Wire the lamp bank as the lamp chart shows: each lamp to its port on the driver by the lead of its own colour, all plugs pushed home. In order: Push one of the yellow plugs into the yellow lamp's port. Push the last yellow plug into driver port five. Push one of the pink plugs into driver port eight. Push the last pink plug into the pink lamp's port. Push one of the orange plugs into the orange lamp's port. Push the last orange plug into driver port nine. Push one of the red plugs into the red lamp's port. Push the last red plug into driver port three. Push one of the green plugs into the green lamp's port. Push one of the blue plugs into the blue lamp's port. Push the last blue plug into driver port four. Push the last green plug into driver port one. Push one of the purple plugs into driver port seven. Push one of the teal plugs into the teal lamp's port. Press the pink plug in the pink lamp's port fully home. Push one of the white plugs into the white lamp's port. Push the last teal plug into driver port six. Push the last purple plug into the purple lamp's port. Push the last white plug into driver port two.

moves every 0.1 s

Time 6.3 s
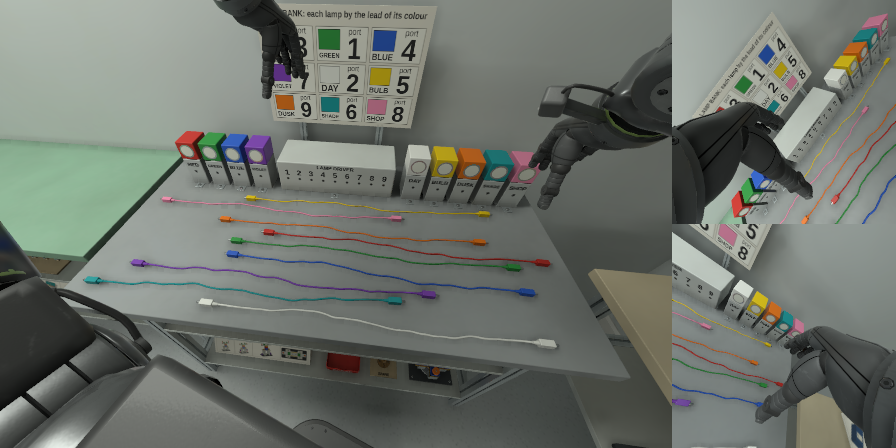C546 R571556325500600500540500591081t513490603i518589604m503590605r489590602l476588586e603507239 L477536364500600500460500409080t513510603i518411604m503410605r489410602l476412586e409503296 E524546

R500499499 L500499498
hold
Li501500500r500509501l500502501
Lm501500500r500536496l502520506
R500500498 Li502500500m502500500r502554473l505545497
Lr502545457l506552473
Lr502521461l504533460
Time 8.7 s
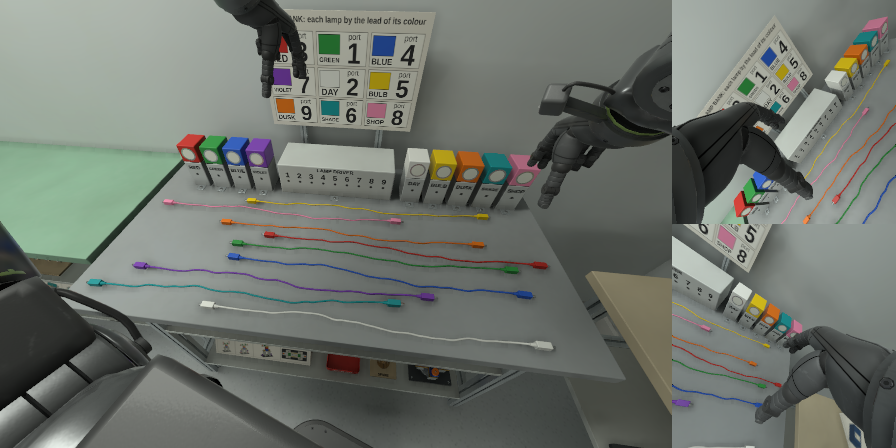C546 R571556325500600500540500591081t513489603i520589604m505590605r491533557l482532550e603507239 L477536364500600500460500409080t513511603i520411604m505410605r492466556l482468550e409503295 E524546

R500467498r500501499e499472500 L500466498e503471501
R500468499e499472501 L500468499e502471501
R500470499e499472501 L500470499e502471501
R500471499e500473501 L500471499e501472501
R501472499e500473501 L500472498e501472501
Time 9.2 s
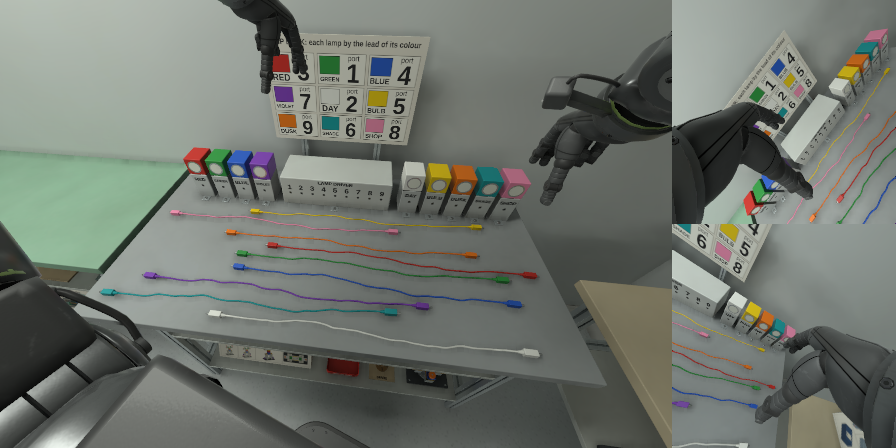C546 R571555325500600500540500591081t513489603i520589604m505590605r491534556l482532550e603506239 L477535364500600500460500409080t513511603i520411604m505410605r492466556l482468550e410503295 E524546

R501473498e500473501 L500472498e501473501
R500472498e500473501 L500472498e501473501
R500472498e500473501 L500472498e501473501
R500472499e500473501 L500473499e501472501
R500473499e500473502 L500473499e501472501
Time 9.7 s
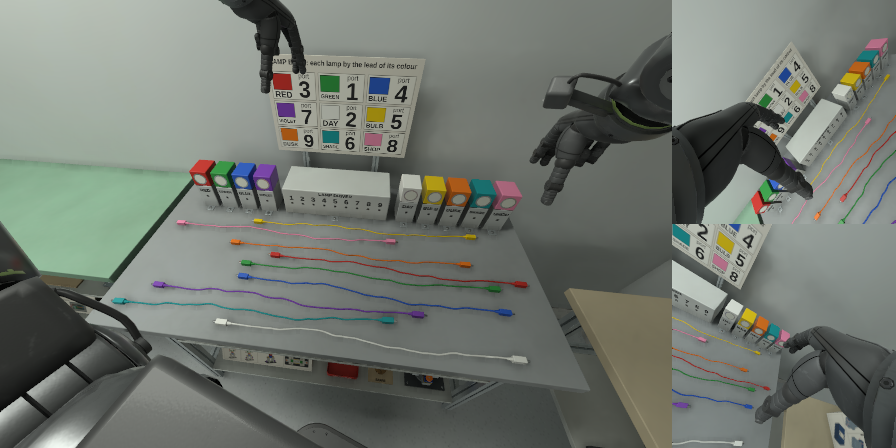C546 R571554324500600500540500591081t513489603i520589604m505590605r491534556l482532550e603506239 L477534364500600500460500409080t513511603i520411604m505410605r492466556l482468550e409503295 E524546

R500476499e500474502 L500476499e500473501
R500482498e501477502 L500481498e500477502
R500489498
hold
R500498499
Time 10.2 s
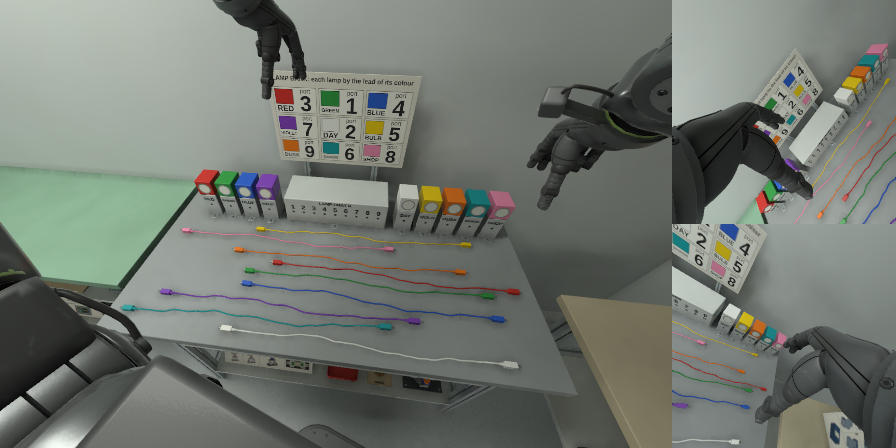C546 R571557324500600500541500591081t513489603i520589604m505590605r491534556l482532550e603507239 L477537364500600500460500408080t513511603i520411604m505410605r492466556l482468550e409503296 E524546

hold
hold
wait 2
L499500499
L494503502500499499500
L487508505500497497500
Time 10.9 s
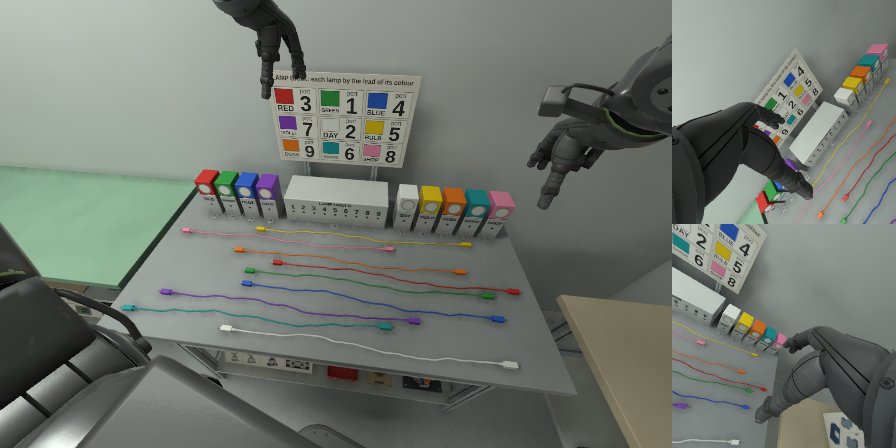C546 R571556325500600500540500591081t513489603i520589604m505590605r491534556l482532550e603507239 L477537364500600500460500408080t513511603i520411604m505410605r492466556l482468550e409503296 E524546

L479515508500495495500e482520503
L472522511500493493500e475530504
L466531512500492491500e469539504
L462539513500490490500e466548502
L461547512500489488500e464557500
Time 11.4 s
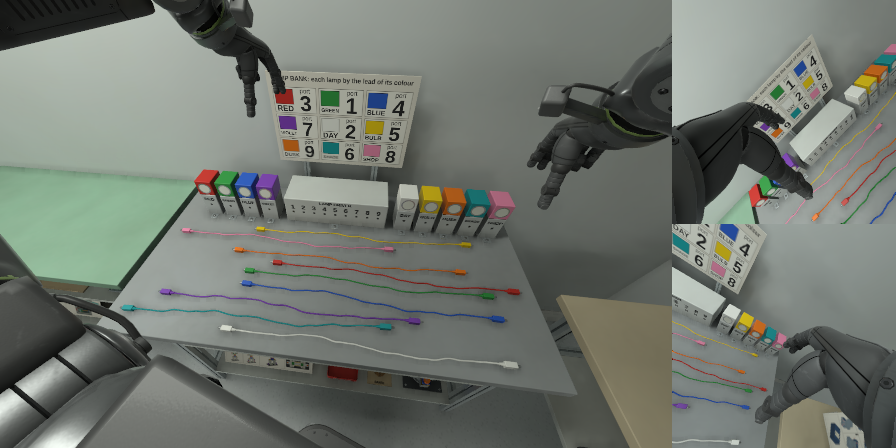C546 R571556325500600500540500591081t513489603i520589604m505590605r491534556l482532550e603507239 L466547369510599500469503405080t513511603i520411604m505410605r492466556l482468550e398516296 E524546

L464555510500488486500e465568498
L468562506500488484500
L475568501500488483500
L483573497500489482500
L488582494502490487500
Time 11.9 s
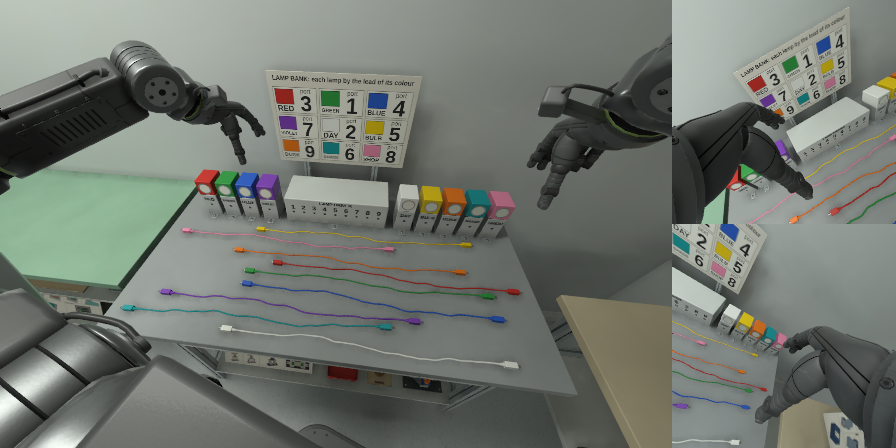C546 R571556325500600500540500591081t513489603i520589604m505590605r491534556l482532550e604507239 L454572372533594504487508401080t513511603i520411604m505410605r492466556l482468550e385549293 E524546

L490594491504491495500e500599477
L495601487506492503500e511600472
L506599481508494507500e522599467
L519590475509495508500e533595464
L532576471510495507500e543588462
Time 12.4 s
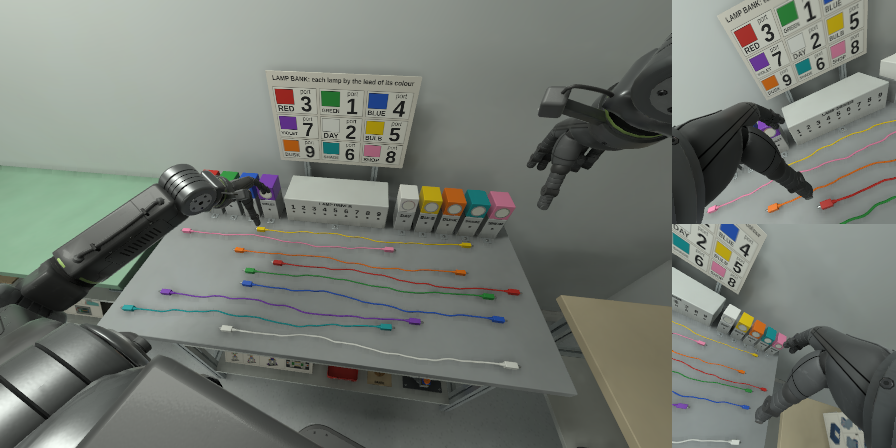C546 R571557325500600500540500591081t513489603i520589604m505590605r491534556l482532550e604507239 L453612367532594515497517401080t513511603i520411604m505410605r491466556l482468550e389590281 E524546

L542559468511495505500e551580461
L548542468512495504500e556569460
L550526469512495502500e560559461
L548513472512494501500e560548464
L545502475511494500500e558538467
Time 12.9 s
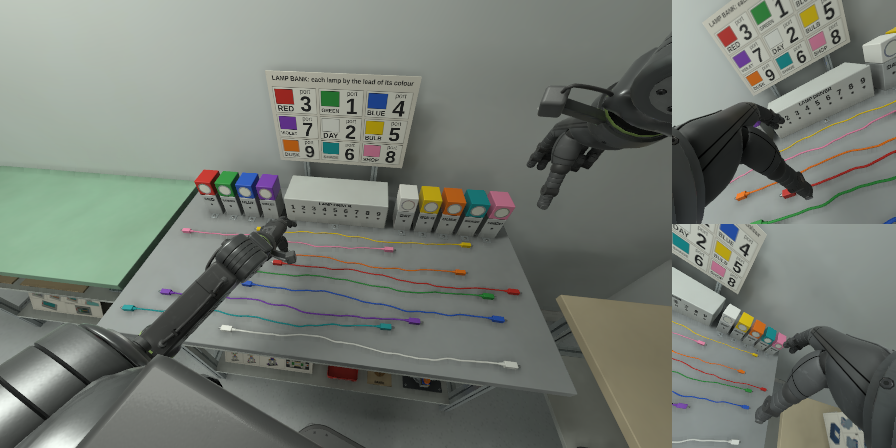C546 R571556325500600500540500591081t513489603i520589604m505590605r491534556l482532550e603507239 L471630356526591532503532405080t513511603i520411604m505410605r491466556l482468550e411618265 E524546

L539495478510494499500e554529471
L533490481509494499500e548522475
L525489485507494499500e539515480
L518489488506495499500e530510485
L512492492e521506490
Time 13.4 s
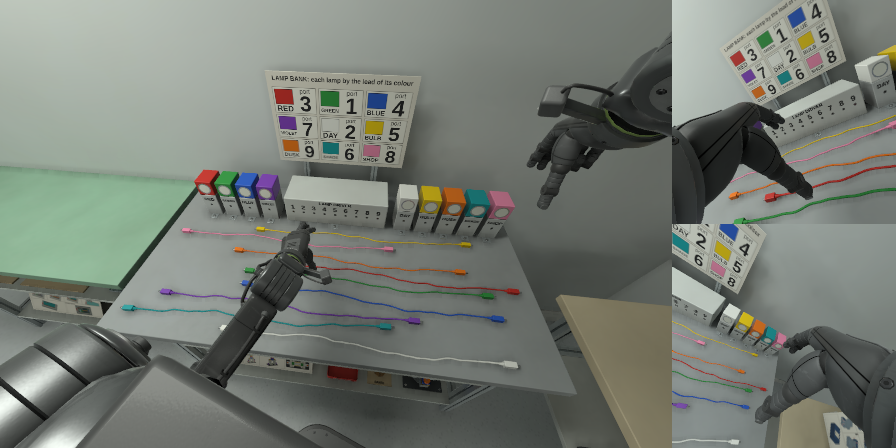C546 R571556325500600500540500591081t513489603i520589604m505590605r491534556l482532550e603507240 L484627349523586545511543410080t513511603i520411604m505410605r491466556l482468550e430627255 E524546

L506495495502498499500e512503495
hold
L500499499
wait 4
L499499498
hold
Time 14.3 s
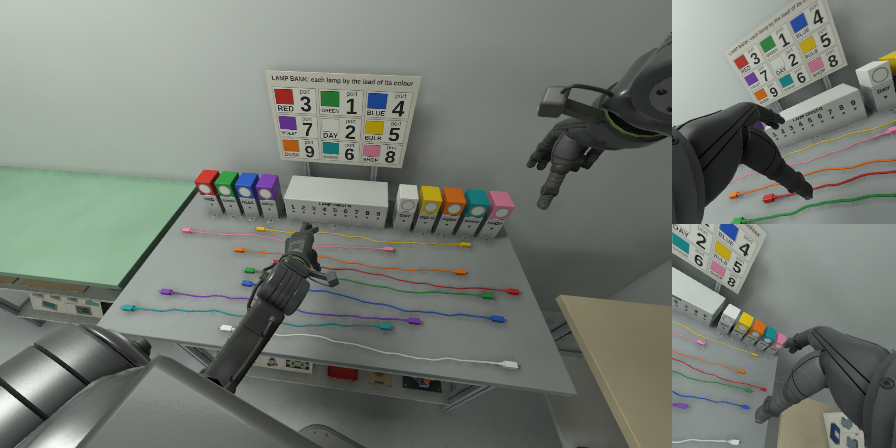C546 R571557325500600500540500591081t513489603i520589604m505590605r491534556l482532550e603507240 L486626348523586546513544411080t513511603i520411604m505410605r491466556l482468550e433628254 E524546

hold
L499499499
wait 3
R497501499500499500500
R493503501501498500500
R487507503501496501500e502509509
